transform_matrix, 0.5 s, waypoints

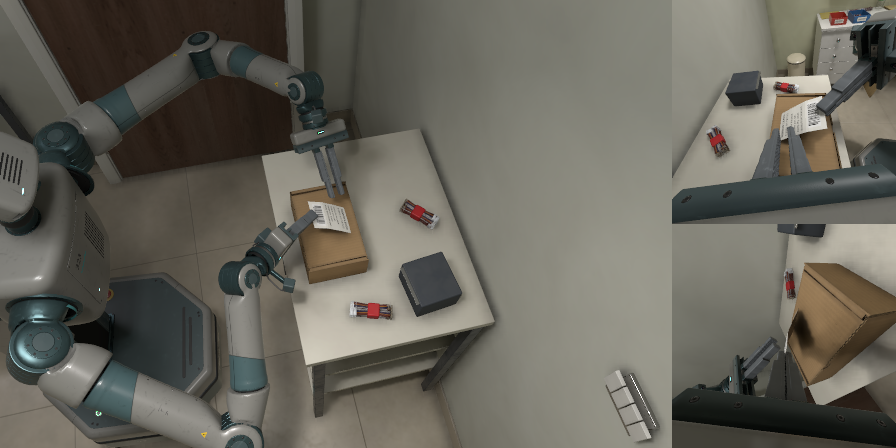R 630 44 149, 64 69 -34, -42 -5 -91, 0. L 700 112 145, 20 -71 -67, -96 -28 0, 14. Base. Camera 571 -599 1296, 9 47 -88, 99 -13 3
right matrix: 0.639 -0.421 0.644 0.630 -0.724 -0.048 0.688 0.044 -0.259 -0.906 -0.335 0.149; gripper: 0.000
left matrix: 0.186 -0.961 0.204 0.700 -0.644 -0.276 -0.713 0.112 0.742 0.001 -0.671 0.145; gripper: 0.014
base: 0.000 0.000 0.000

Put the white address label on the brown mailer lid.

right matrix: 0.650 -0.422 0.633 0.622 -0.713 -0.051 0.699 0.043 -0.262 -0.905 -0.334 0.103
left matrix: 0.175 -0.962 0.209 0.705 -0.643 -0.272 -0.716 0.061 0.745 -0.009 -0.667 0.103
